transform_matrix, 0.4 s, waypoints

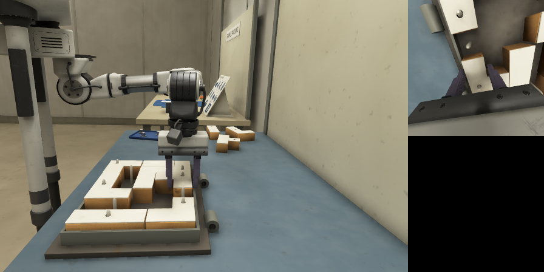R 451 -461 51, 0 0 -100, -94 34 0, 50. Base. Camera 243 -1010 316, 42 87 -25, 91 -42 3
matrix: -0.336 -0.942 -0.001 0.451 -0.942 0.336 0.002 -0.461 -0.002 0.002 -1.000 0.051; gripper: 0.050
base: 0.000 0.000 0.000

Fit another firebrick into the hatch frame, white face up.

matrix: -0.340 -0.940 -0.001 0.459 -0.940 0.340 0.003 -0.453 -0.002 0.002 -1.000 0.079
